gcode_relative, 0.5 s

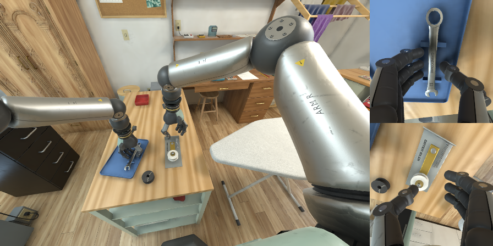R 580 -51 145, -1 1 -100, 43 -90 -1, 45, tips 0 -32 145, 23 30 147, 0 31 147, -23 31 147. L 583 179 24, -2 2 -100, -37 -93 -1, 26, tips 0 23 146, 23 -21 147, 0 -21 147, -23 -21 147. Base. Head -11 42. Camera 138 -16 606, 73 -15 -67, -20 -98 0

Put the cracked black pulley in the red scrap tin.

T1 G91 G1 X0.0 Y0.0 Z0.0 A0.0 B0.0 C0.0 S46.0
T2 G91 G1 X-4.2 Y-2.0 Z26.8 A0.0 B0.0 C0.0 S35.0
T2 M100 (thumb) 0.0 3.8 -0.8
T2 M100 (index) 0.0 -4.5 0.0
T2 M100 (middle) 0.0 -5.9 0.1
T2 M100 (ring) 0.0 -5.2 0.0
